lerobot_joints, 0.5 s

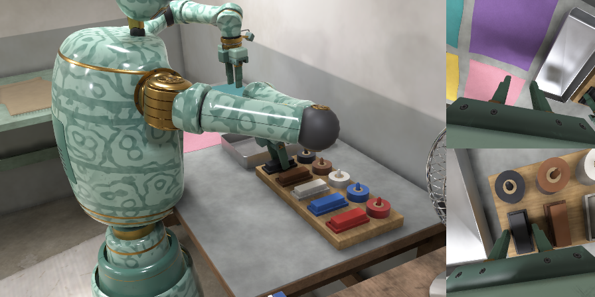R joints 91 42 -96 132 93 -105 125, 413 -143 53, 25 -1 -97, 1 -100 1, 46. L joints 117 48 -97 119 -114 108 -137, 440 196 183, 0 0 -100, 13 -99 0, 41. Torso joints 255. Base. Camera -157 -1151 689, 33 83 -45, 91 -40 -8
{"right_j1.pos": 90.5, "right_j2.pos": 41.9, "right_j3.pos": -95.9, "right_j4.pos": 132.1, "right_j5.pos": 93.4, "right_j6.pos": -104.6, "right_j7.pos": 124.5, "right_grip.pos": 42, "left_j1.pos": 116.6, "left_j2.pos": 48.4, "left_j3.pos": -97.1, "left_j4.pos": 118.7, "left_j5.pos": -113.6, "left_j6.pos": 107.9, "left_j7.pos": -137.4, "left_grip.pos": 37, "t1.pos": 255.3, "forward.pos": 0.0, "left.pos": 0.0, "turn_left.pos": 0.0}

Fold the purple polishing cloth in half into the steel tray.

{"right_j1.pos": 95.0, "right_j2.pos": 42.2, "right_j3.pos": -94.8, "right_j4.pos": 133.5, "right_j5.pos": 99.3, "right_j6.pos": -106.2, "right_j7.pos": 125.7, "right_grip.pos": 42, "left_j1.pos": 116.6, "left_j2.pos": 48.4, "left_j3.pos": -97.1, "left_j4.pos": 118.7, "left_j5.pos": -113.6, "left_j6.pos": 107.9, "left_j7.pos": -137.4, "left_grip.pos": 37, "t1.pos": 255.3, "forward.pos": 0.0, "left.pos": -0.1, "turn_left.pos": 0.0}
